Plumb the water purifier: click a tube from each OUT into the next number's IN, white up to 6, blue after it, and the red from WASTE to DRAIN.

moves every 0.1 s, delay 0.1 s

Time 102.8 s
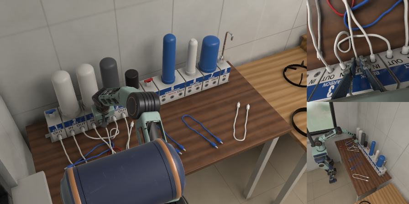C548 R438813503488595528409500459014e493696428

hold
hold
hold
R500499501500500500500
R499499502500500500522
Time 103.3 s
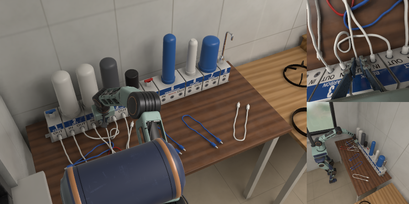C548 R438813503487595528409500459014e493696428

hold
hold
hold
R501499499
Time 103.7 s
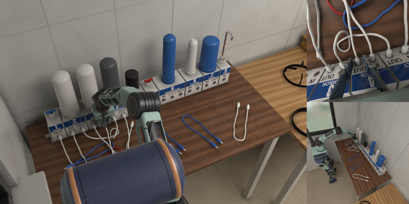C548 R438813503487595528409500459037e493696428

R504490495
R508479490
R515468484499500499500
R523462480496500498500
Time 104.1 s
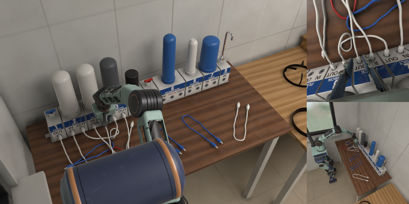C548 R441804499488595528409500459037e497688424

R531458478494500498500
R534459477492500497500
R532463478492500496500
R526468481493500497500
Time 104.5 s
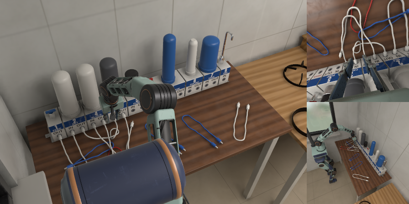C548 R455787489492598519409500459037e507674415

R522474484494500497500
R518479488495500498500
R513486491
R508491494
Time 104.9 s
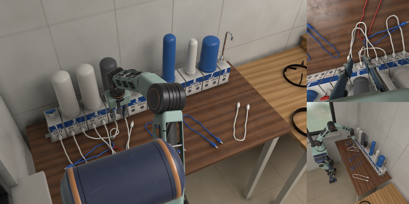C548 R463777484494599513409500459037e512668409

R504495497
hold
hold
hold
